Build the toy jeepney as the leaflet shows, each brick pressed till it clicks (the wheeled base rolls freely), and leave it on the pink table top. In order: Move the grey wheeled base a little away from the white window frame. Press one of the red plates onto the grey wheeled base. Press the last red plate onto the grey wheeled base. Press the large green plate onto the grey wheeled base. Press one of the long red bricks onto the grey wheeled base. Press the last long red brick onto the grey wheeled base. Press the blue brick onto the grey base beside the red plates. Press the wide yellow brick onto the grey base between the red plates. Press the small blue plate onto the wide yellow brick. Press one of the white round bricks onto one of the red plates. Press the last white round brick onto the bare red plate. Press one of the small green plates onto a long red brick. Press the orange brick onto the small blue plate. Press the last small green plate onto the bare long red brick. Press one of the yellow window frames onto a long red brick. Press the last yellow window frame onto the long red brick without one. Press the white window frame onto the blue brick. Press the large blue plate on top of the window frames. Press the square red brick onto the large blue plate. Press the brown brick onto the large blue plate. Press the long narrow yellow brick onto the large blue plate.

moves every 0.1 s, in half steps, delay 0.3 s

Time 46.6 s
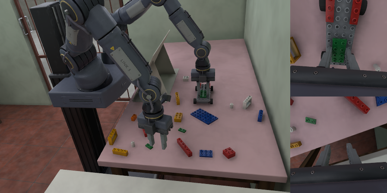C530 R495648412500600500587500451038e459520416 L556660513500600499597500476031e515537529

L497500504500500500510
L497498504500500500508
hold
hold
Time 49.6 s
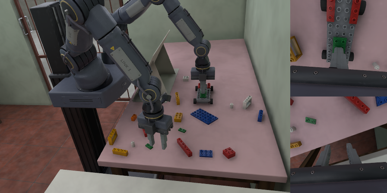C530 R495648412500600500587500451038e459520416 L555658513500600500597500476000e514535529

hold
hold
L497498502
L490476499500506500500
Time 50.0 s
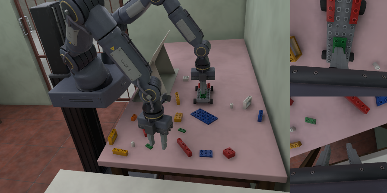C530 R496648412500600500587500451038e459520416 L555658513500600500597500476000e514535529

L470466483499528498500
L446472469499552498538
L424484455500572500500
L413494448500586500500
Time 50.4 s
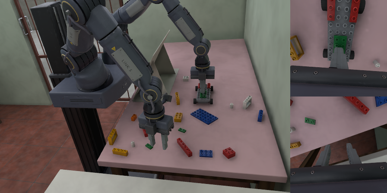C530 R496648412500600500587500451038e459520416 L551654510500600500593500463000e512531529

L410500445500590500500
L409502444500592500500
L410504445500590500500
L411506447500588500500
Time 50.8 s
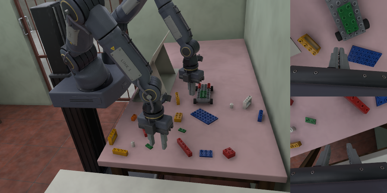C530 R496648412500600500587500451038e459520416 L535653500500600500558500419016e505526526

L411504447500588500500
L409504444500590500500
L410504445500588500500
L410506445500590500500e480514472
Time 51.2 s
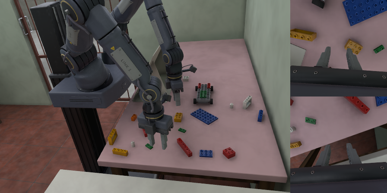C530 R496648412500600500587500451038e459520416 L513654486500600500484500401038e498526519

L411506447500588500500e481518474
L410508445501588502500e476522470
L416510449501584502500
L429514455498572501500
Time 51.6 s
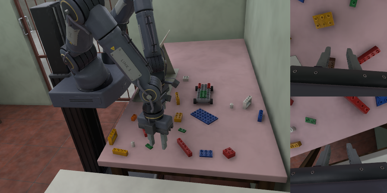C530 R496648412500600500587500451038e459520416 L493656473501600500425501434038e492528513

L449518471498550501500
L471518484500528500500
L488512495
L494504501498502501500
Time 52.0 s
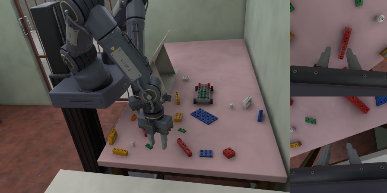C530 R496648412500600500587500451038e459520416 L480659465500600500403500475038e487534506

hold
hold
L503508501
L504518500500498500500
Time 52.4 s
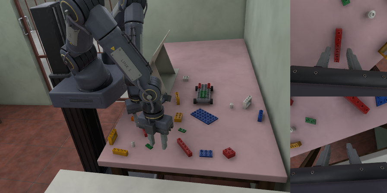C530 R496648412500600500587500451038e459520416 L479660464500600500402500478038e487535505

L503522501
L501522502
L499512503
hold
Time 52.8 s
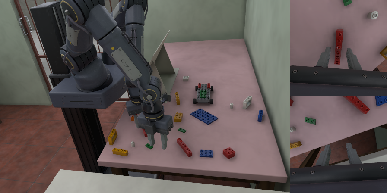C530 R496648412500600500587500451038e459520416 L479664464500600500403500477038e487538504

hold
L499498503499500498462
hold
hold
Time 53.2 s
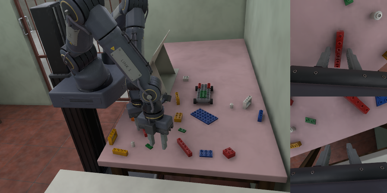C530 R496648412500600500587500451038e459520416 L479665464500600500403500477038e487539503

hold
hold
L498500501
hold
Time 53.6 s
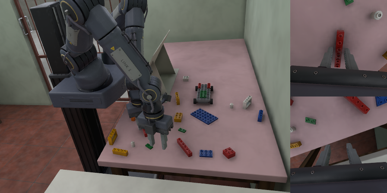C530 R496648412500600500587500451038e459520416 L479665464500600500403500477015e486539503

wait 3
L499486503
L504470503500502500500
L521452504500516500500
L541440507500534500500
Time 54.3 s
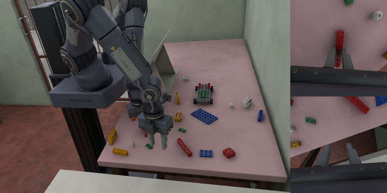C530 R496648412500600500587500451038e459520416 L479665464500600500403500477014e486538503

L568440510500556500500
L587454513502572499500
L593468514500576500500
L583478513500568500500
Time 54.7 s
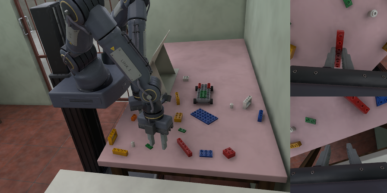C530 R496648412500600500587500451038e459520416 L486654465500600499400500495014e495532512

L558488509500550500500
L533494506500530500500
L515498506501514497500
L503498501499504498500
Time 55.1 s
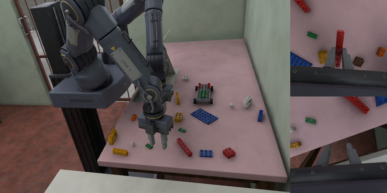C530 R496648412500600500587500451038e459520416 L506648467499600500413500549014e509534524

L498498501
hold
hold
B500501509
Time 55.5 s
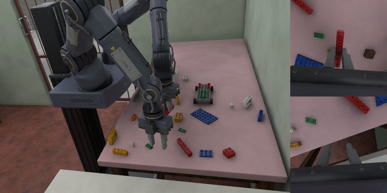C530 R496648412500600500587500451038e459520416 L508648467500600500416500555014e510535524

B500502525
B501502542
B501503554
B501504563
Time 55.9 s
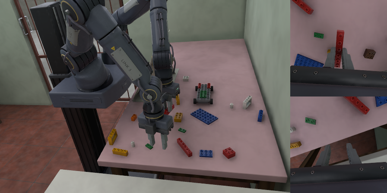C530 R498648414500600500588500453038e463520418 L509648469500600500415500553014e510535528

B500504564
B500504561
B501503554
B501502540
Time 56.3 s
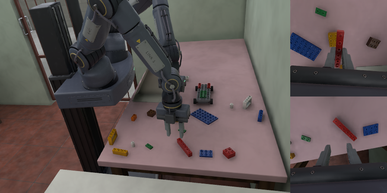C530 R519648432500600500596500470038e482520428 L519648488500600500406500535014e509535545

B500502523
hold
hold
hold
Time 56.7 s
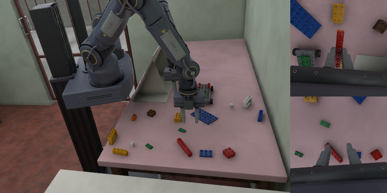C530 R530648445500600500598500482038e495520437 L524648501500600500403500524014e507535556

hold
hold
R492502493500492500500 L512500509
R485508481500480500500 L529502518
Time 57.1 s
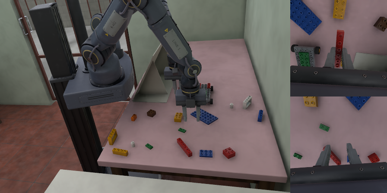C530 R531648445500600500598500483038e495520437 L524648501500600500403500523014e507535556

R474520462499462498500 L554504534
R463530447499448498500 L577508546500498500500
R460536445500444500500 L585514549
R463540447500446500500 L583518550
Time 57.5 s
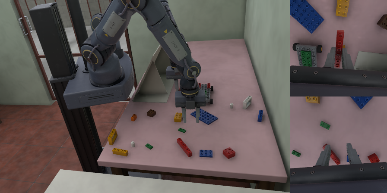C530 R529649442500600500600500494038e493522433 L528648504500600500403500523014e509537560

R472534463500462500500 L560520537
R484522484500482500500 L531518519
R494510494 L512510509
hold
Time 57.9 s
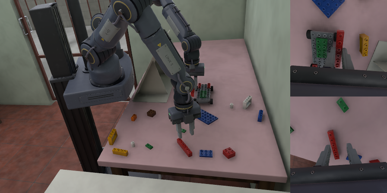C530 R520659430500600500594500535038e489528424 L548652515499600500403499522014e514545567

hold
hold
L497498499500498500500
hold
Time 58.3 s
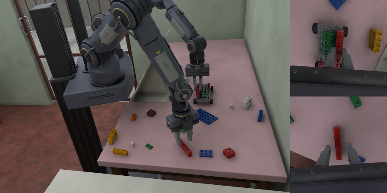C530 R520660429500600500593500538038e489530423 L550654516500600500403500522014e515546567

L498498497500502500500
L496498493500504500500
R498498501500498500500 L496500493
L497502499
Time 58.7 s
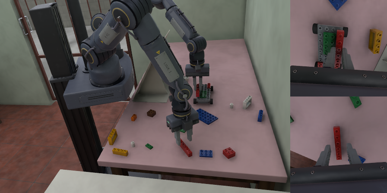C530 R520660429500600500593500538038e489529423 L550654515500600500403500522014e515546567

L499504503
L499506503
L498506501
L500504500
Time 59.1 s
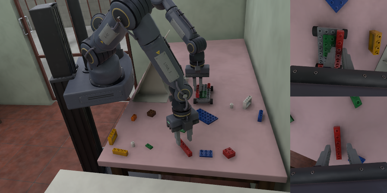C530 R520660429500600500592500538038e489530423 L549655514500600500403500523014e515547566

L503502501
L501502502
L498504501
L498504501
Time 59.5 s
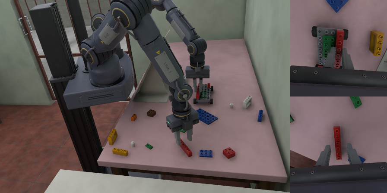C530 R520660429500600500592500538038e489530423 L550656514500600500403500523014e515548565

L498504501
L499508503
L499512503
L499516503
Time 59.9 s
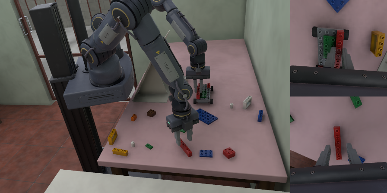C530 R520660429500600500592500538038e489530423 L550656514500600500403500523014e515549565

L499520503
L499524503
R499498503 L500526504
hold
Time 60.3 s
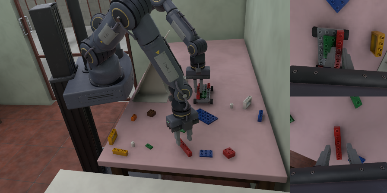C530 R520660429500600500592500538038e489530423 L550656514500600500403500523014e515549565

hold
hold
hold
R499508498499504498500 L499508503
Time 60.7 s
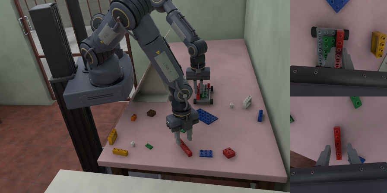C530 R520660429500600500592500538038e489530423 L550658514499600500403499523014e516550565

R497518495 L498500501
R498522497500502500500 L498498501
R498520501
R497512502
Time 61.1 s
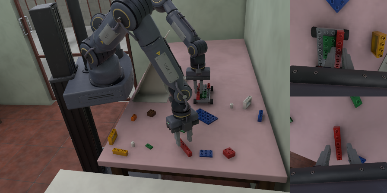C530 R520663428500600500593500537038e491531423 L550658514499600500403499523014e515550565

hold
hold
R498498501500500500462 L498498501500500500510
L498498501500500500509
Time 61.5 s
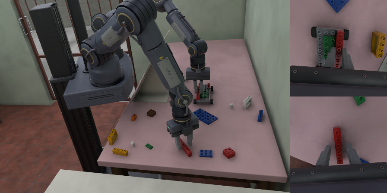C530 R520666428500600500593500536038e492534422 L550658514499600500403499523014e515550565

hold
hold
hold
hold
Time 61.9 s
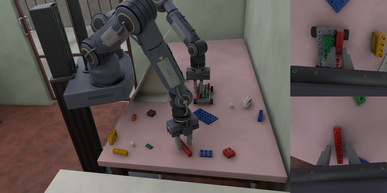C530 R520666428500600500593500536015e492534422 L550658514499600500403499523024e515550565

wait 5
L497498504
hold
hold
L498500501
R499496503 L498496501
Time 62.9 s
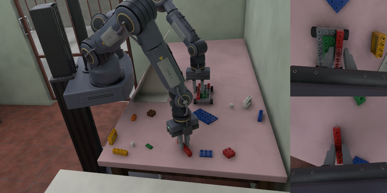C530 R520666428500600500593500536015e492534422 L550657514499600500403499523023e515550565

R499484503 L497482504
R502468508500502500500 L493462508499492498500
R511452528500506500500 L477442529499464498500
R524444555500512500500 L462426551500434500530
R540450583500518500500 L450422567500412500500
